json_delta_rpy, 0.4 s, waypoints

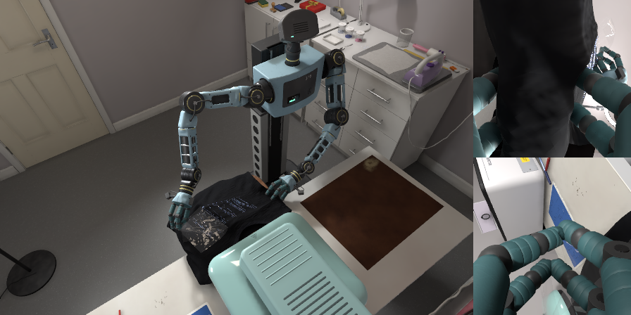R 297 -777 906, 62 -70 -36, -11 38 -92, 0, tips 16 3 128, 19 12 134, -19 4 132, -19 -6 132. L 354 -337 808, 8 -98 -19, 1 -19 98, 38, tips 18 20 131, 19 -35 131, -19 -35 131, -19 20 131. Camera 995 -825 1991, -59 31 -74, 53 85 -7

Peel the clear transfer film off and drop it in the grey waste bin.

{"right": {"position": {"x": -3.6, "y": -52.1, "z": -1.3}, "rotation": {"roll": -2.0, "pitch": -1.3, "yaw": -6.5}, "thumb": {"thumb_x": 2.5, "thumb_y": 15.8, "thumb_z": -11.1}, "index": {"index_x": 0.0, "index_y": -41.7, "index_z": -28.7}, "middle": {"middle_x": 0.0, "middle_y": -36.3, "middle_z": -27.8}, "ring": {"ring_x": 0.0, "ring_y": 34.6, "ring_z": -26.2}}, "left": {"position": {"x": 0.4, "y": 1.3, "z": -1.9}, "rotation": {"roll": 0.5, "pitch": 0.2, "yaw": 0.2}, "grip": 0.21, "thumb": {"thumb_x": 0.3, "thumb_y": -25.0, "thumb_z": -11.5}, "index": {"index_x": 0.0, "index_y": 37.3, "index_z": -12.9}, "middle": {"middle_x": 0.0, "middle_y": 37.2, "middle_z": -12.9}, "ring": {"ring_x": 0.0, "ring_y": -35.7, "ring_z": -19.3}}}
